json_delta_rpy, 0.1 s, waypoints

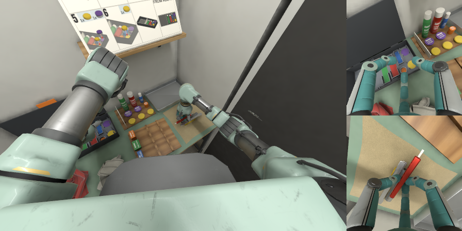R 538 -114 861, 0 0 -100, 88 48 0, 8, tips 0 -17 146, 7 7 143, -6 7 144. L 430 369 1014, 74 20 -65, 42 -89 20, 39, tips 0 28 147, 24 -14 146, -24 -14 146. Base. Head -5 55. Camera 99 -6 1532, 57 -5 -82, -9 -100 0

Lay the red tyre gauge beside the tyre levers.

{"right": {"position": {"x": 14.3, "y": -55.4, "z": -5.5}, "rotation": {"roll": 0.0, "pitch": 0.1, "yaw": 0.9}, "grip": 0.00, "thumb": {"thumb_x": 0.0, "thumb_y": 13.7, "thumb_z": -6.6}, "index": {"index_x": -8.0, "index_y": -8.0, "index_z": -6.0}, "middle": {"middle_x": 8.5, "middle_y": -8.0, "middle_z": -6.0}}, "left": {"position": {"x": 0.0, "y": 0.2, "z": -0.1}, "rotation": {"roll": -0.2, "pitch": 0.2, "yaw": -0.5}, "thumb": {"thumb_x": 0.0, "thumb_y": -0.1, "thumb_z": 0.0}, "index": {"index_x": 0.3, "index_y": -0.1, "index_z": 0.1}, "middle": {"middle_x": 0.5, "middle_y": -0.3, "middle_z": 0.1}}, "base": {"forward": 0.8, "left": -0.5, "turn_left": 0.0}, "head": {"pan": -0.8, "tilt": -0.1}}
